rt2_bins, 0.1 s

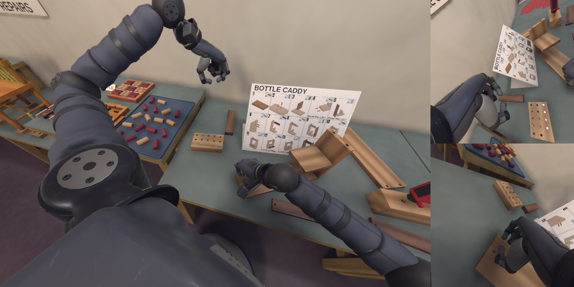R 370 128 38, 0 1 -100, 40 92 1, 7, tips 17 31 106, 18 63 108, 7 44 74, -10 40 66, -21 39 59. L 470 360 313, 0 0 -100, -88 48 0, 7, tips 17 -32 106, 18 -63 107, 7 -44 74, -10 -40 66, -22 -39 59. Base. Head 40 51. Camera 108 49 568, 48 41 -77, 64 -77 0

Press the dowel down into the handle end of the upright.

0 128 128 124 127 129 128 237 128 128 128 128 128 128 128 128 128 128 128 128 128 128 128 128 128 128 128 128 128 238 128 128 128 128 128 128 128 128 128 128 128 128 128 128 128 128 128 128 128 128
